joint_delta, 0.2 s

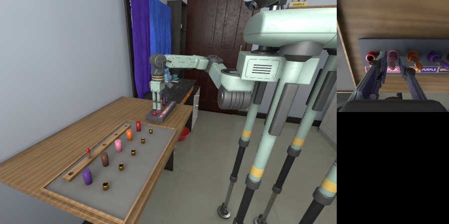R joints 78 101 -76 124 -74 94 -130, 602 -95 66, 1 0 -100, -4 -100 0, 26. Torso joints 555. Base. Camera 313 681 419, 25 -87 -43, -96 -29 1

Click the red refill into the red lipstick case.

R500500500500500500500505 B500500500
